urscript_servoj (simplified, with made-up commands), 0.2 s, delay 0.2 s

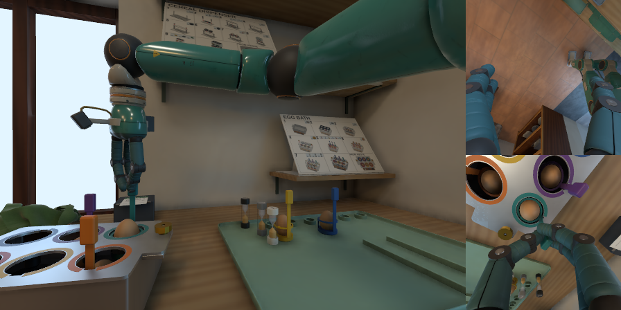R joints 106 59 -72 87 -88 93 -131, 572 -196 175, 11 -5 -99, 99 3 11, 0, tips 0 -6 145, 12 0 143, -12 11 147. L joints 124 136 -86 127 -69 105 -71, 246 470 242, 0 0 -100, 0 -100 0, 126, tips 0 75 145, 12 -74 147, -12 -74 147. Torso joints 439. Base. Head -46 0. Camera 167 -65 230, 70 -72 0, -72 -70 0
right: servoj([1.8516, 1.0366, -1.2539, 1.5169, -1.5417, 1.6158, -2.2798])
right: rq_move(255)
right: set_thumb([0.000, -0.006, 0.145])
right: set_index([0.012, 0.000, 0.143])
right: set_middle([-0.012, 0.011, 0.147])
left: servoj([2.1727, 2.3708, -1.5017, 2.2160, -1.1971, 1.8318, -1.2357])
left: rq_move(0)
left: set_thumb([0.000, 0.075, 0.145])
left: set_index([0.012, -0.074, 0.147])
left: set_middle([-0.012, -0.074, 0.147])
set_torso([0.439])
set_base([0.000, 0.000, 0.0000])
set_head([-0.8017, 0.0005])

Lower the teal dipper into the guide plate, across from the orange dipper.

right: servoj([1.8104, 1.0312, -1.2652, 1.5320, -1.5692, 1.5746, -2.2699])
right: set_thumb([0.000, 0.012, 0.135])
right: set_index([0.012, -0.008, 0.138])
right: set_middle([-0.012, -0.011, 0.136])
set_base([0.000, 0.000, 0.0001])
